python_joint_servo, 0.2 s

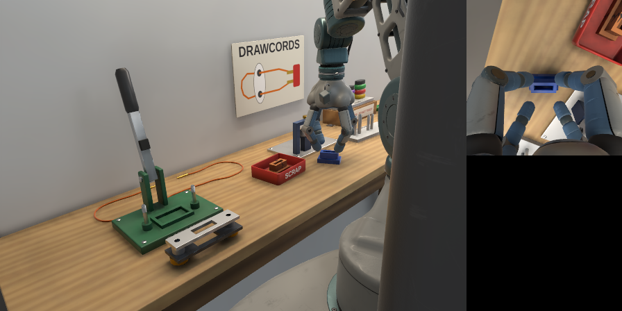R joints 62 -37 25 98 0 57 -18, 503 -318 903, 0 0 -100, 99 -12 0, 51, tips 0 -35 157, 35 0 157, 0 35 158, -35 0 157. Torso joints 558. Camera -115 283 1197, 83 -44 -35, -49 -87 -7
arm.servo_j([1.085, -0.645, 0.444, 1.707, -0.002, 0.993, -0.320])
arm.gripper.move(0.051)
arm.move_thumb(0.000, -0.035, 0.157)
arm.move_index(0.035, 0.000, 0.157)
arm.move_middle(0.000, 0.035, 0.158)
arm.move_ring(-0.035, 0.000, 0.157)
torso.move(0.558)

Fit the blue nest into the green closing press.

arm.servo_j([1.086, -0.646, 0.472, 1.728, -0.002, 0.944, -0.320])
arm.gripper.move(0.043)
arm.move_thumb(0.000, -0.031, 0.157)
arm.move_index(0.031, 0.000, 0.157)
arm.move_middle(0.000, 0.030, 0.158)
arm.move_ring(-0.031, 0.000, 0.157)
